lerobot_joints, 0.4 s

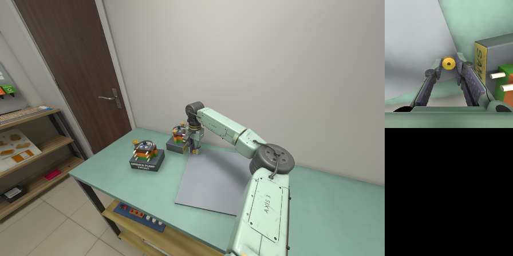R joints 18 97 -83 82 -84 98 -103, 760 230 832, 0 0 -100, 22 98 0, 27. Torso joints 561. Base. Camera 239 34 1314, 79 32 -52, 37 -93 0
{"j1.pos": 18.2, "j2.pos": 96.6, "j3.pos": -82.9, "j4.pos": 82.3, "j5.pos": -84.5, "j6.pos": 97.6, "j7.pos": -102.5, "grip.pos": 22, "t1.pos": 561.1, "forward.pos": 0.0, "left.pos": 0.0, "turn_left.pos": 0.0}

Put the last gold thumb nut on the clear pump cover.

{"j1.pos": 18.0, "j2.pos": 97.3, "j3.pos": -82.4, "j4.pos": 81.9, "j5.pos": -83.9, "j6.pos": 98.3, "j7.pos": -103.9, "grip.pos": 15, "t1.pos": 561.3, "forward.pos": 0.0, "left.pos": 0.0, "turn_left.pos": 0.0}
